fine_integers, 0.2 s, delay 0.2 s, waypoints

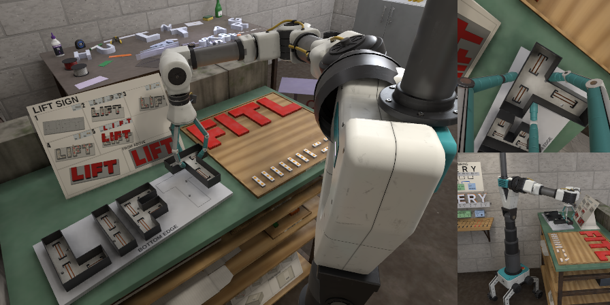R 449 -350 945, 0 0 -100, -83 55 0, 57, tips 0 -38 199, 29 16 199, -28 16 199. Base. Camera 98 352 1549, 23 -76 -60, -96 -27 -3
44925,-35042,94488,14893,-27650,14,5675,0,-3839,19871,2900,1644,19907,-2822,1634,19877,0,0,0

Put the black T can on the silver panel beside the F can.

47518,-31128,93696,14937,-27665,32,4206,0,-1184,19290,1202,-564,19207,-1120,-473,19277,0,19,6
